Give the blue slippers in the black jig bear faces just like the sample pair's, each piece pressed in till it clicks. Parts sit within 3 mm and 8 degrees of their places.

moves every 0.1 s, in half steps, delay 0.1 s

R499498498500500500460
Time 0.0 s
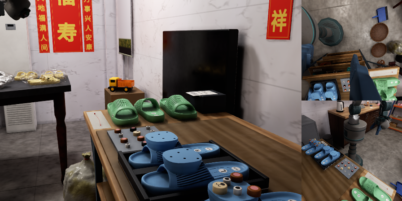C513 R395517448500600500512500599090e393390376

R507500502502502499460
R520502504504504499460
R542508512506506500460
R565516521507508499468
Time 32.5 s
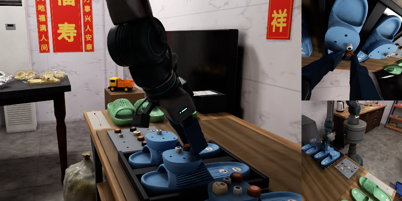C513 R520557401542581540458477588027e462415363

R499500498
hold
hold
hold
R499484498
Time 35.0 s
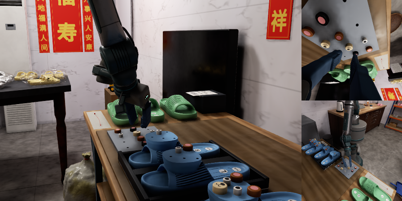C513 R488567472512581557412482544028e449430401

R497504500500498500500
hold
R499498498
hold
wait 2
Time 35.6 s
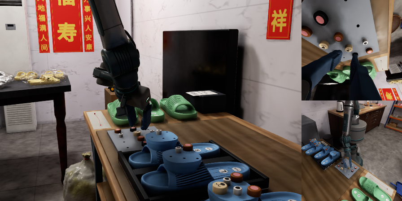C513 R487569472510581557411482542028e450432401

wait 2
R498508501
R500518506
R500522506
R498518501
R499512498
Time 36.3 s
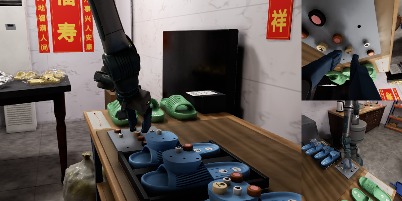C513 R488572473510581557411482542028e451435403

R497508497502500499496
hold
hold
R499498498
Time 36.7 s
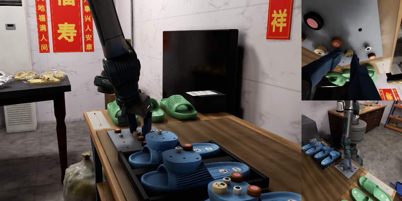C513 R488575473511581558411482542027e451437403

R499498498500500500492
hold
hold
hold
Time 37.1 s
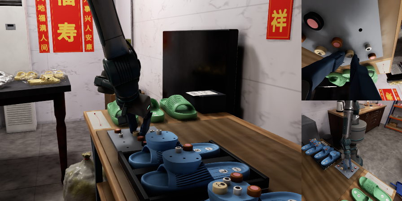C513 R488575473511581557411482542020e451437404

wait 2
R499484498
R499466496
R503440485500510500500
R508426469500520500500
R514424449500526500500
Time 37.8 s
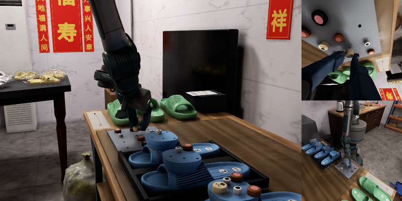C513 R488569472512581557412482544020e450432401

R521432429501528502500
R525444415501528502500
R529454407500526500500
R529464404498526501500
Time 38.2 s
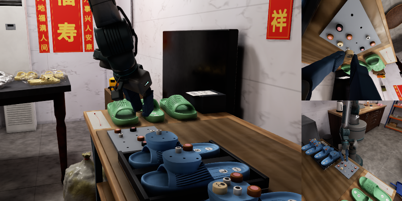C513 R493555459522581555423480560020e446418391

R529472404498526501500
R529478407500528500500
R527482411500528500500
R523486425500526500500
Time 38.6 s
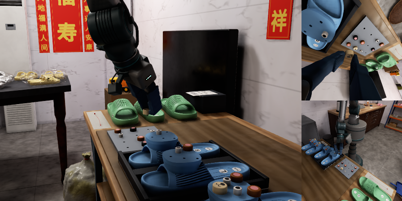C513 R499549440531581550436480574020e446410381

R519490442499522498500
R513496460499518498500
R508498475500512500500
R503498485500508500500
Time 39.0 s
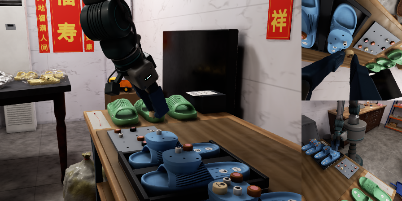C513 R503547427539581544448480583020e446408376

R501498492
hold
hold
hold
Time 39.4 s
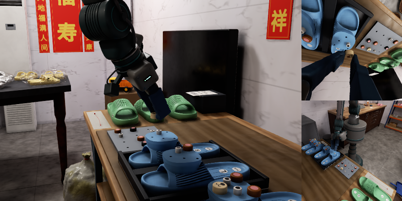C513 R504547425541581542451480585020e446407375

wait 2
R494508490
R491518484
R492522481
R491518484
